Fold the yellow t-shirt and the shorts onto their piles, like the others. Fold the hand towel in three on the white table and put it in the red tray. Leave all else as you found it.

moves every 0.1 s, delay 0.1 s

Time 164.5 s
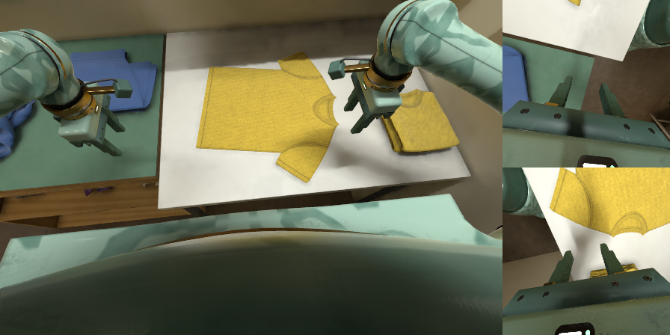C568 R560611322501600499492501600051e619563282 L426611310500600500509500400052e373560260 E494569

R500522499e505511506 L500522499e496514504
R500521500e504513505 L500521500e496515504
R500520500e503513505 L500520500e496515505
R501519500e504512505 L500519499e496514505
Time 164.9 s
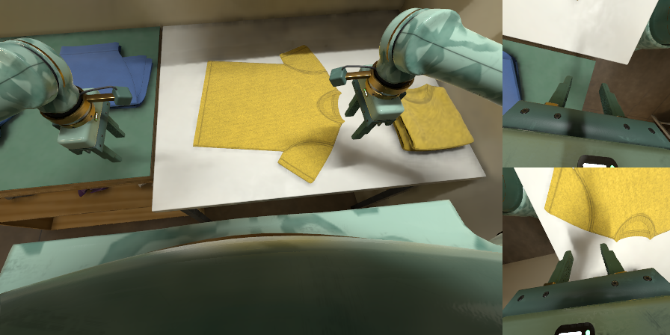C568 R560611318501600499491501600051e622558281 L426611306500600500509500400052e371557259 E494569

R500516499e504511506 L500516499e495513505
R500508499e504506506 L500508500e496508504
Re502500503 Le498501503
hold
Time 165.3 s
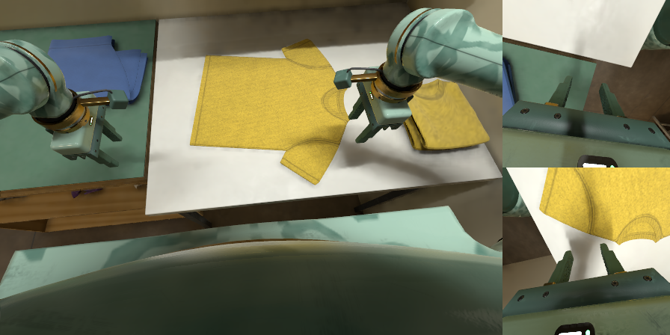C568 R561608315501600499492501600051e624554280 L426608303500600500509500400052e370554257 E494569

hold
hold
hold
E499492
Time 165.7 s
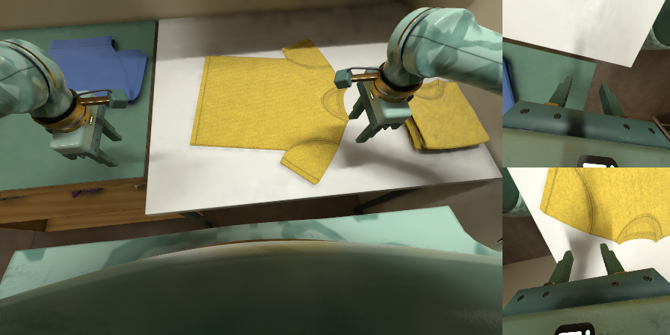C568 R561608315501600499491501600051e624554280 L426609303500600500509500400052e370554257 E494569

E496469
E492441
E489424
E490430
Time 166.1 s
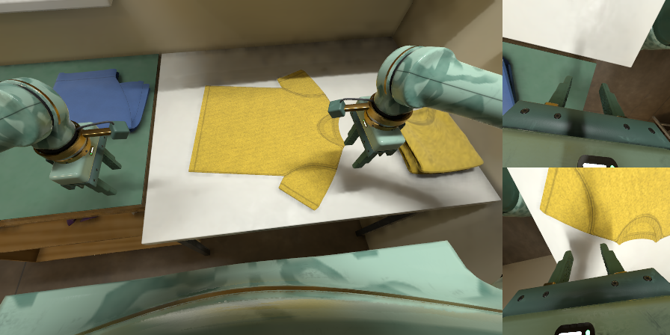C557 R558611314501600499489501599051e622557281 L424612298500600500511500401052e369557250 E493558

hold
hold
hold
hold
